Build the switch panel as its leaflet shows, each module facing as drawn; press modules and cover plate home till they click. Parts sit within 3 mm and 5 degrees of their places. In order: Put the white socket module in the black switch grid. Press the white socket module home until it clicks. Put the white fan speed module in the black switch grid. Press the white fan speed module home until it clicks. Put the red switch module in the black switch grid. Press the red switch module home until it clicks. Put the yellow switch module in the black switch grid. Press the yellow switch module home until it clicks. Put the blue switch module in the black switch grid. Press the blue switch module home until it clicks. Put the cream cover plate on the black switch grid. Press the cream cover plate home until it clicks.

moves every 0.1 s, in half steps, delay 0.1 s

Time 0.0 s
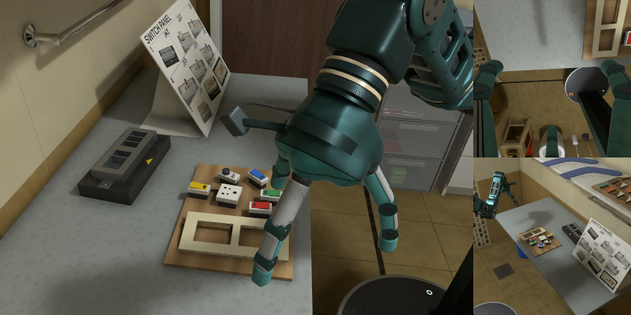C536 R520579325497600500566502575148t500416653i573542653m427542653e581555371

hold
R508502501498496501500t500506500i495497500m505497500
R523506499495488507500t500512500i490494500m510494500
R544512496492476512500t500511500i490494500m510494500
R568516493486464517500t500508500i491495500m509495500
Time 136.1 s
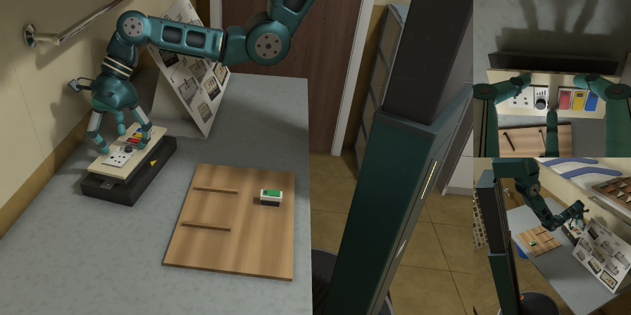C536 R438622432500600500569500572072t500456653i538522652m462522652e516568446

R506492500500504500500i499500500m501500500
R509494498500508500500
R511500498500510500500
R507504499
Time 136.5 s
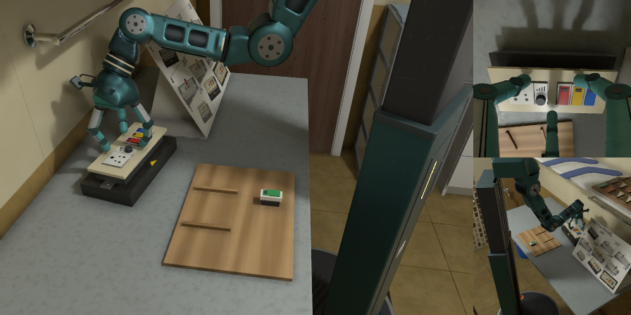C536 R439621432500600500572500569071t500456653i538522653m462522652e517569446

R503506500
hold
hold
hold
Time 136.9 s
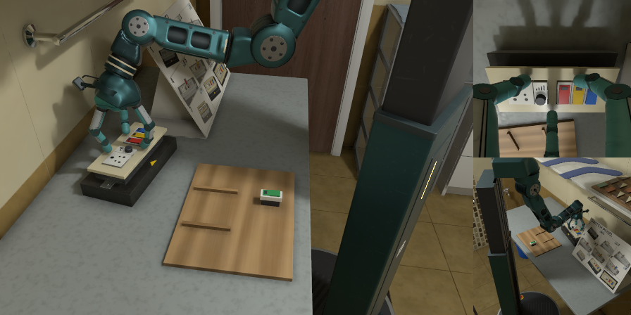C536 R439622432500600500573500568071t500456653i538522652m462522652e518569446

R498502501
R497504500
R497506500
R498508501
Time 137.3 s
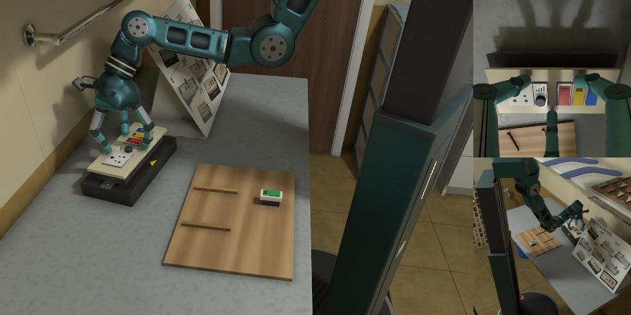C536 R439622432500600500573500568071t500456653i538522652m462522652e518569446

R500510500
R502514499
R503522500
R503528500
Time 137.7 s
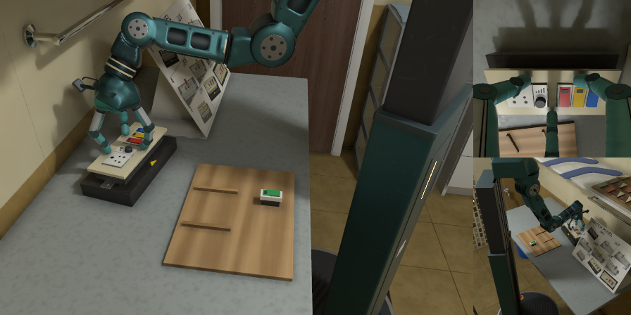C536 R439623432500600500573500568071t500456653i538522652m462522652e518569446

R504532499
R504534499i500500501
Rm501500502
R504536499
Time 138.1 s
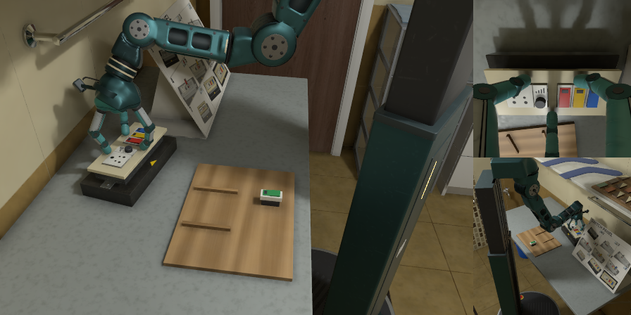C536 R439623432499600500573501568071t500456652i538522651m462522651e517569446

Ri501500502
Rm501500503
hold
hold
